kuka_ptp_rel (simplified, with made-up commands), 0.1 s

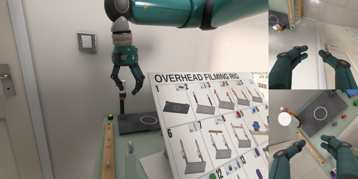R joints 100 83 -75 125 -95 95 45, 436 -308 206, 17 -28 -95, -94 -33 -8, 39, tips 0 -29 145, 12 28 147, -12 28 146. L joints 149 -11 96 48 103 109 64, 576 -3 532, 38 -18 -91, 42 91 0, 28, tips 0 23 145, 12 -22 147, -12 -22 147. Torso joints 449. Base. Head -46 11. Camera 170 -67 268, 69 -70 -18, -72 -70 0

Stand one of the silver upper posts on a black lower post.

R: PTP_REL {A1 2.50, A2 -6.70, A3 -3.53, A4 -3.36, A5 1.85, A6 4.95, A7 7.78}
R: GRIP(39.5)
L: PTP_REL {A1 -0.12, A2 -0.03, A3 0.02, A4 0.07, A5 0.01, A6 -0.03, A7 -0.06}
L: GRIP(27.9)
